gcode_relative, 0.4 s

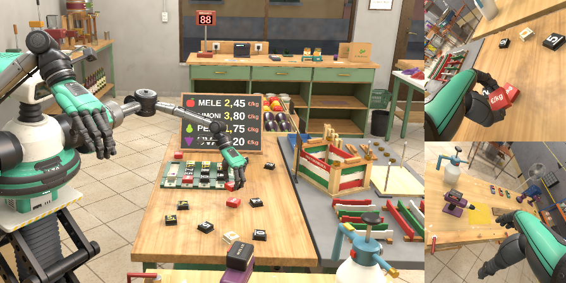R 516 -153 462, 0 0 -100, 100 0 0, 96, tips 15 -12 123, 21 106 124, 4 106 125, -13 107 122, -28 104 102. L 439 537 77, 1 0 -100, -96 27 -1, 39, tips 15 -21 124, 24 -75 125, 7 -75 125, -9 -41 58, -21 -39 53. Base. Camera 1191 -678 775, -54 77 -35, 82 58 2

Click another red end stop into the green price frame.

T2 G91 G1 X31.3 Y-35.9 Z-0.5 A0.0 B0.3 C12.6 S24.1
T2 M100 (ring) -0.9 -0.7 -1.4
T2 M100 (little) -0.8 -1.9 -1.7
